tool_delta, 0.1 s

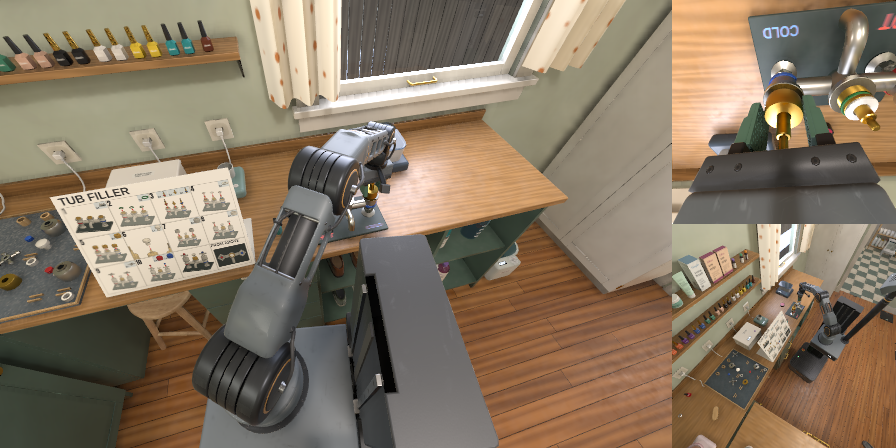R 114 610 623, 0 100 0, -93 0 -36, 44. Base. Head -95 52. Camera 740, 0 79 62, 100 0 0

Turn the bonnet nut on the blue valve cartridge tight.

R500501500500500504488 B500500500 E501500
